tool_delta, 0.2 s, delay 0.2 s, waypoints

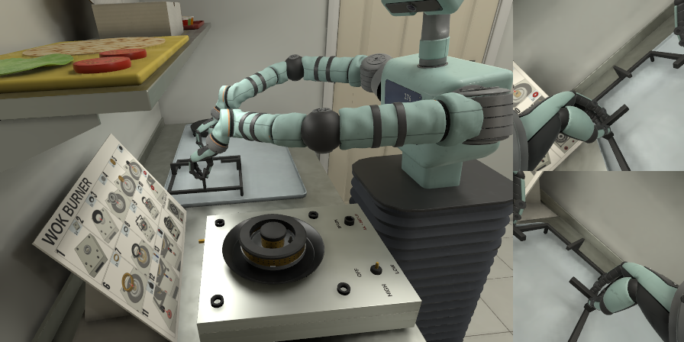R -197 454 1047, 1 99 -14, -100 -1 -8, 2, tips 11 32 104, 18 47 105, 0 47 105. L -181 456 849, -1 99 14, 100 0 8, 2, tips 14 -32 104, 24 -46 105, 7 -47 105. Base. Camera 537, -2 47 88, 100 4 0

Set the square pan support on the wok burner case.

R499500498501500501498t505526487i499485494m504488493 L502501498500500501498t503473486i493514494m497513493 B500500500
